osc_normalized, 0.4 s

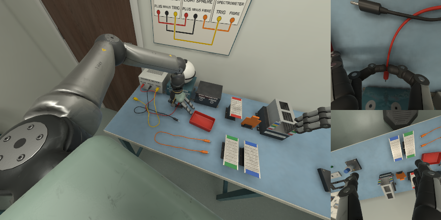R 496 -260 1170, 0 0 -100, 0 100 0, 126, tips 0 -75 145, 23 74 147, 0 74 147, -23 74 147. L 602 260 854, 7 -5 -100, -13 99 -6, 1, tips 0 12 129, 23 -99 133, 0 -6 131, -23 -99 132. Base. Head 33 51. Camera 119 42 1474, 52 34 -78, 55 -84 0

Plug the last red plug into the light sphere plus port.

[0.000, 0.000, 0.000, 0.000, 0.000, 0.000, -1.00, 0.000, 0.000, 0.000, 0.000, 0.000, 0.000, 0.000, 0.000, 0.000, 0.000, 0.000, 0.000, 0.000, 0.033, 0.171, 0.000, 0.000, 0.000, 1.00, 0.000, -0.013, -0.006, 0.000, 0.034, 0.026, 0.000, 0.026, -0.015, 0.000, 0.034, 0.026, 0.000, 0.000, 0.000, 0.000, 0.000]
